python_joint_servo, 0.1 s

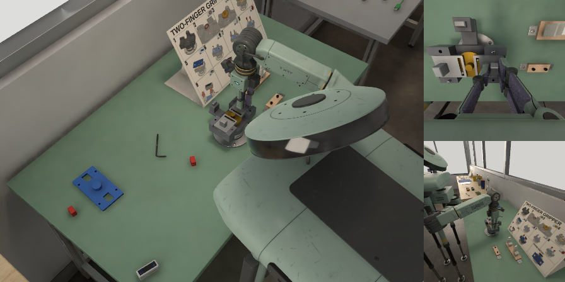R joints 98 104 -70 116 -68 101 12, 549 -241 113, 0 0 -100, 19 -98 0, 19. Torso joints 609. Base. Camera -106 454 1173, 45 -39 -80, -65 -76 0
arm.servo_j([1.705, 1.815, -1.220, 2.025, -1.194, 1.763, 0.205])
arm.gripper.move(0.019)
torso.move(0.609)
base.move(0.000, 0.000, 0.000)

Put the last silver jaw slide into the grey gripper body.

arm.servo_j([1.705, 1.818, -1.217, 2.023, -1.191, 1.766, 0.204])
arm.gripper.move(0.023)
